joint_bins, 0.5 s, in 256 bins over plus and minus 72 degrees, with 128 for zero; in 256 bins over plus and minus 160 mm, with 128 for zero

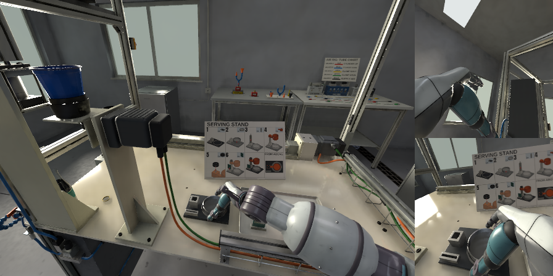R joints 81 35 -71 109 30 -55 93, 734 73 38, 4 60 -80, 100 -8 -1, 76, tips 21 -7 153, 22 123 155, 9 54 92. L joints 139 119 -40 135 -124 72 -98, 294 620 769, 93 27 -25, 0 -68 -73, 119, tips 21 14 152, 30 -130 154, 6 -130 154. Torso joints 427. Base. Head 10 27. Camera 230 16 599, 88 15 -45, 17 -98 0

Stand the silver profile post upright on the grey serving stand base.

132 132 129 132 134 125 127 120 128 139 128 128 117 128 128 128 128 128 128 128 128 128 128 128 255 128 128 128 128 128 128 128 128 128 128 128 128 128 128 128
